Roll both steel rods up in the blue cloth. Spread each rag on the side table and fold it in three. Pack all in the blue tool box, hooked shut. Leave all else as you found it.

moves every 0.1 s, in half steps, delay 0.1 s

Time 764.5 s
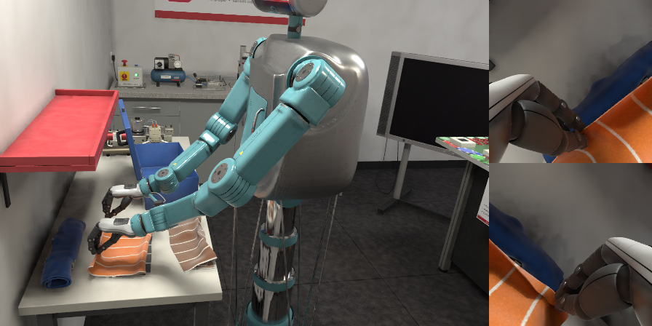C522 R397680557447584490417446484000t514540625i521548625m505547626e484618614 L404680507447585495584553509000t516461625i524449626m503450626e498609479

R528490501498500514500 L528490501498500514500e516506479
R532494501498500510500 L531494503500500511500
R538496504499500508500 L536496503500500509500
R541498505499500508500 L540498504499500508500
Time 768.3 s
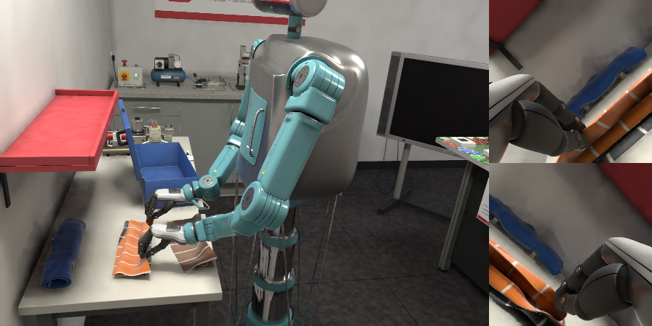C522 R430682561442581489421441485000t514541625i522548625m504548626e505623628 L437684510441580494580559508000t515461625i522449626m504449626e517616465

Rt501484500i500518501 Lt500514499i499482499m500486499
Rt500488500i499514499m500512499 L502500501i499485499m500489500
Rt500495500m500505500 Lt500505500i499494499m500494500
Ri499503499
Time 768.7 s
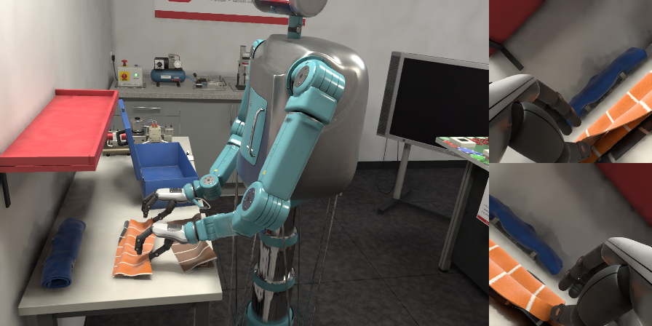C522 R431682561442581489421441485024t515527624i522565626m504566625e505623628 L438683510441580494580559508025t515474624i521433625m504434625e517616465

hold
R500498500501500498500 L502500501501500498500
R506498501 L505498502
R514498502499498497500 L512496503502498496500
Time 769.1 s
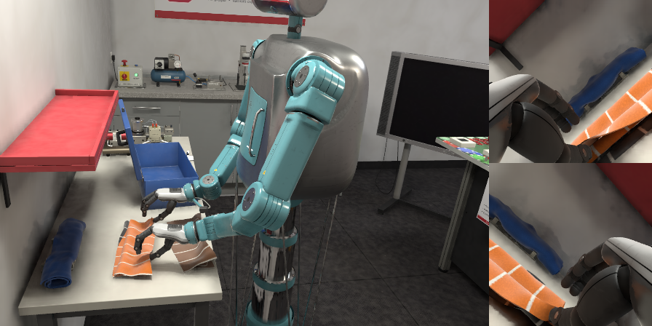C522 R431682561442581489421441484028t515525624i521568625m504568626e505623628 L438683510442581494581559508028t515475624i521431625m504431625e517616465

R524496504500498496500 L522494505502498496500
R530494507501500494500 L531492505501500494500
R532492507501500492500 L533490506501500492500
R529486504501498492500 L530486507501500492500
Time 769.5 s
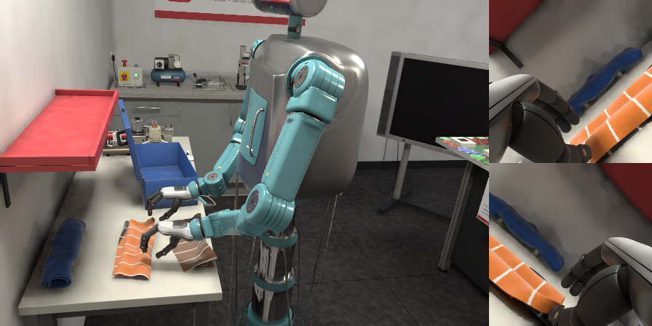C522 R436681562445583489419444484028t515525624i521568625m504568626e508623631 L443682511445583494583556509028t515475624i521431625m504431625e520616463

R523480502502498490500 L525478507501500492500e505490478
R517474501502496490500 L522470505500500489500
R513472501502496490500 L514468504500500489500
R506474501501498492500 L509472504501500492500
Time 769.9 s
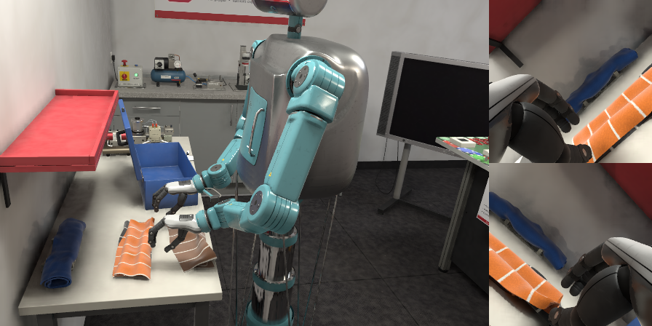C522 R441676563452587489415450481028t515525624i521568625m504568626e510621636 L449677512451587495586550509028t515475624i521431625m504431625e521615458

R502480501502498496500 L505478502500500496500
R500486500501498498500 L504484502
R500492500 L500492500501500498500
hold
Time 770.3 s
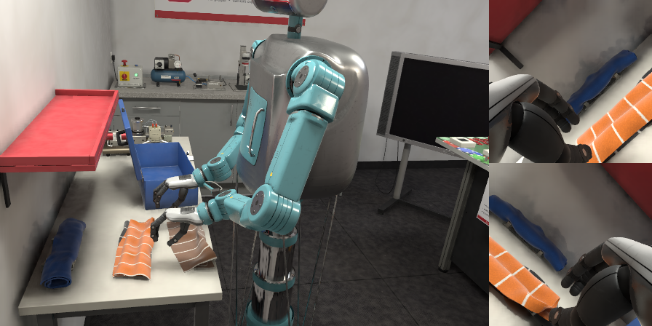C522 R442673563455588489414453480028t515525624i521568625m504568626e510620639 L450673513453588495588547509028t515475624i521431625m504431625e522613456

L500500500500500500500
hold
B499500500
B491498499
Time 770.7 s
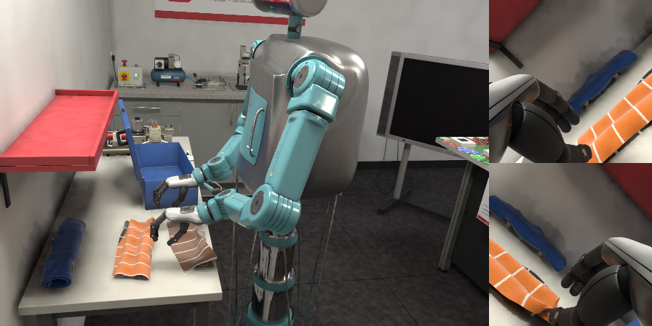C522 R442673563455588489414453480028t515525624i521568625m504568626e510620639 L450672513454588495588547509028t515475624i521431625m504431625e522613455

B477495498
R504498502500500500500 B462491497
B452489497
B449489497
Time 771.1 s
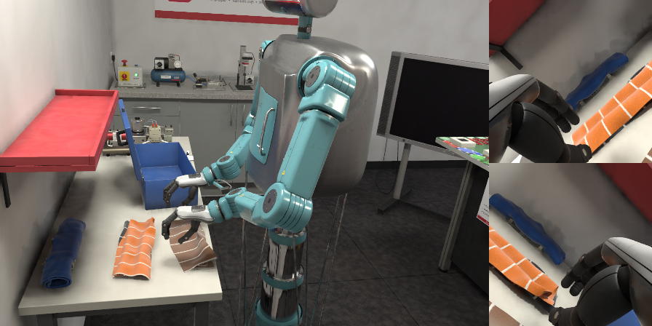C522 R449673567455589490414454480028t515525624i521568625m504568626e519620643 L458673517454589496588546509028t515475624i521431625m504431625e530613459

B452490497
B462491497
B476494498
hold
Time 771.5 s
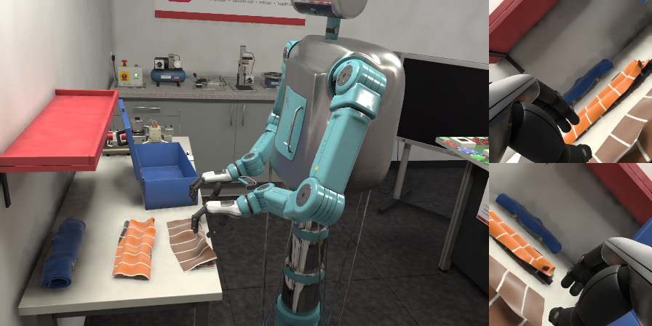C522 R471672577454588490414453481028t515525624i521568625m504568626e539620652 L479672528453588496588547508028t515475624i521431625m504431625e548613468

R495502498
hold
hold
hold
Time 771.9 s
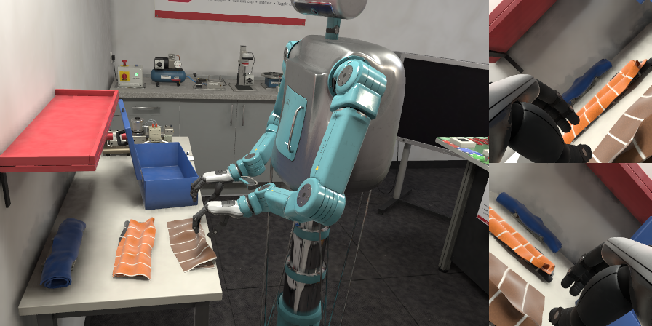C522 R471673577455589490413454481028t515525624i521568625m504568626e541620653 L478673527454589496588546508028t515475624i521431625m504431625e550613469

hold
hold
R497502497502500496500t500499500i500501500m500501500 L501504498t500502500i500499500m500499500
R498504495501500492500t500494500i500506500m500506500 L504506500500498500500t500507500i500493500m500493500
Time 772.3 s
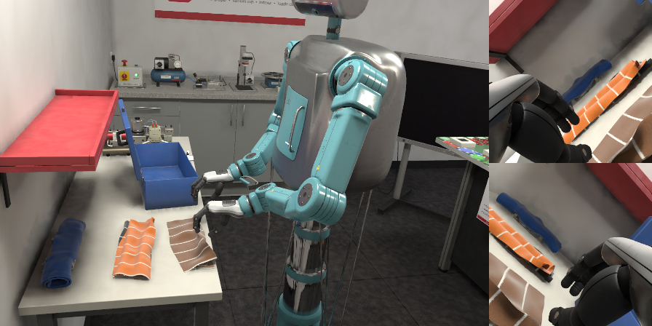C522 R471673578455589490413454481028t515525624i521568625m504568626e541620652 L479673528454588496588547508028t515475624i521431625m504431625e550613469

R495508491503498488500 L506510501500496500500t500508500m500493500
R494512489504498486500 L506514501500496500500m500494500
R493518486504498482500 L507520499500496500500
R492522488504498480500 L507522499500494500500
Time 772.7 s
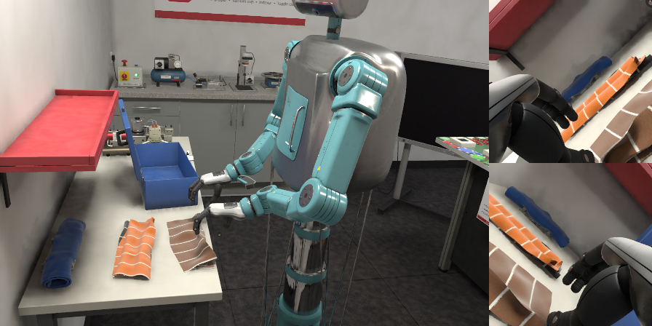C522 R470675576463593492410462479039t515520624i521574625m504574626e539621651 L480675528454588495588547510043t515482624i521425625m504424625e551614470

R493526490504498480500 L504526500500494500500
R493528490504498480500 L502528501500494500500
R494534493503498484500 L498530499
R496538494503498488500 L496532498
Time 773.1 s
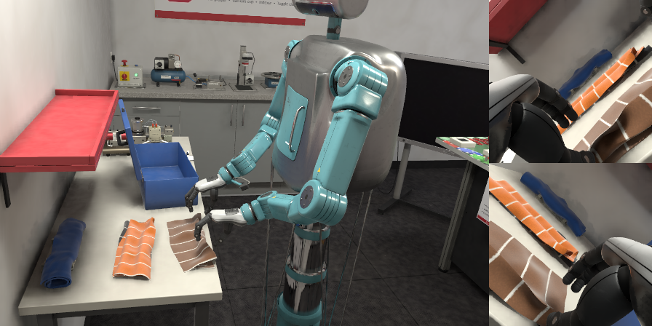C522 R469681573477597494406476477040t515519624i521574625m504574626e534621647 L481681528454588493587547514044t515483624i521424625m504424625e552616474

R497538497503500493500 L496530498
R497534497501500494500 L498526499
R498524499500500496500 L498520499
R498516499 L497514501
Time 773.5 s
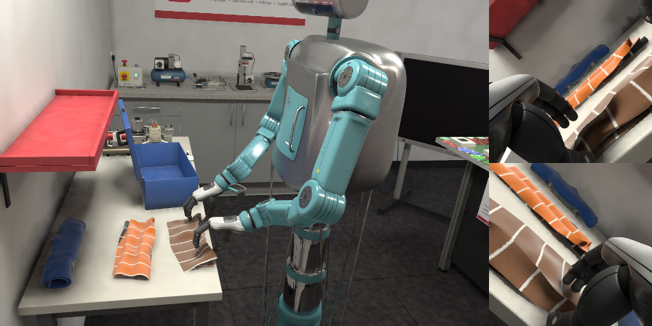C522 R469688573482598495405482476040t515519624i521574625m504574626e532622644 L480687527454588493587547514044t515483624i521424625m504424625e552618477

R498508499501500498500
L500502500
hold
hold
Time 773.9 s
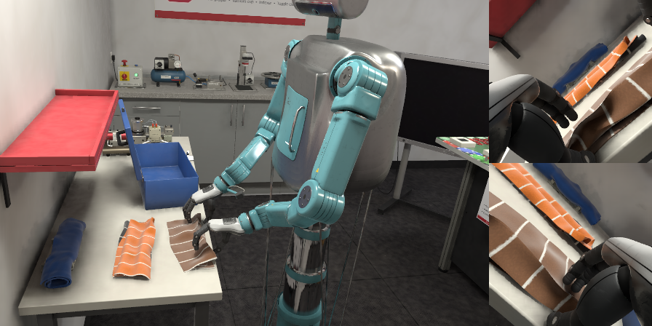C522 R469690573483599496404483476040t515519624i521574625m504574626e532622643 L480688527454588493587547514044t515483624i521424625m504424625e552618478

hold
Rt500503500i500498500m500497500 Lt500497500i500502500m500503500
R498502499t500505500i500496500m500494500 Lt500494500i500504500m500505500
Rt500505500i500496500 Lm500505500
Rt500505500i500496500m500494500 L498502499t500495500i500504500m500505500
R498500499t500504500i500496500m500494500 Lt500496500i500504500m500505500
